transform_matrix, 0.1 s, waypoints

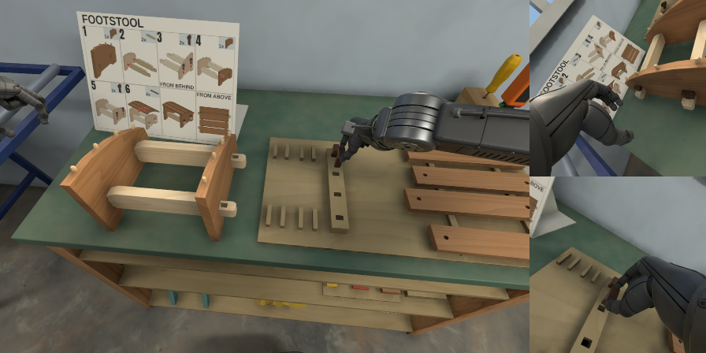R 534 -200 863, 6 24 -97, 98 -19 1, 11, tips 13 22 105, 13 53 105, 5 38 53, -8 34 48, -18 35 43. L 559 417 950, 0 0 -100, -71 71 0, 42, tips 12 -12 104, 20 -67 105, 6 -67 105, -8 -34 55, -18 -33 50. Base. Head -4 51. Camera 152 -5 1275, 62 -4 -79, -6 -100 0
right matrix: 0.186 0.981 0.056 0.534 0.951 -0.194 0.242 -0.200 0.249 0.008 -0.969 0.863; gripper: 0.011; thumb: 0.013 0.022 0.105; index: 0.013 0.053 0.105; middle: 0.005 0.038 0.053; ring: -0.008 0.034 0.048; little: -0.018 0.035 0.043
left matrix: -0.708 -0.706 -0.003 0.559 -0.706 0.708 0.000 0.417 0.002 0.002 -1.000 0.950; gripper: 0.042; thumb: 0.012 -0.012 0.104; index: 0.020 -0.067 0.105; middle: 0.006 -0.067 0.105; ring: -0.008 -0.034 0.055; little: -0.018 -0.033 0.050
base: 0.000 0.000 0.000
head: -0.063 0.883

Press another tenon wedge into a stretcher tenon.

right matrix: 0.167 0.984 0.063 0.552 0.930 -0.179 0.322 -0.083 0.328 0.005 -0.945 0.890; gripper: 0.000; thumb: 0.014 0.040 0.100; index: 0.016 0.037 0.100; middle: 0.005 0.037 0.054
left gripper: 0.043; thumb: 0.012 -0.011 0.104; ring: -0.008 -0.034 0.054; little: -0.017 -0.033 0.049
head: -0.054 0.883
